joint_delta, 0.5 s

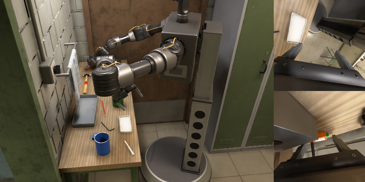R joints 62 26 -78 61 -25 -38 95, 780 -255 28, 73 -4 -68, 4 100 -1, 85. L joints 101 63 -110 139 -71 27 -71, 252 303 171, -48 -26 -84, -70 -46 54, 110. Torso joints 756. Base. Camera -58 1333 971, 22 -80 -56, -97 -26 -1

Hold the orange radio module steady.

R501489481471517519500500 L499500499499500499499500 B500500500
